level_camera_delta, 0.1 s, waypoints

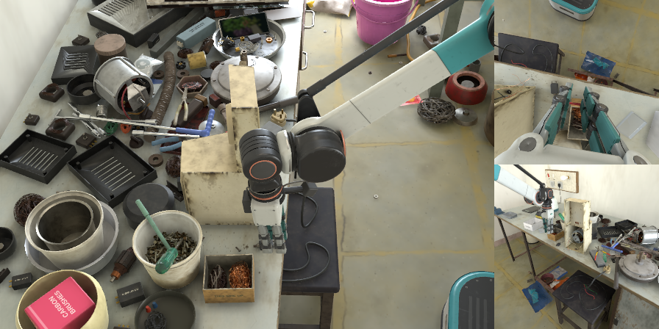R 4 994 712, 8 100 0, -11 0 -99, 24. Camera 1114, -4 73 68, 100 5 0

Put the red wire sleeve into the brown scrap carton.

R453499482500493500496
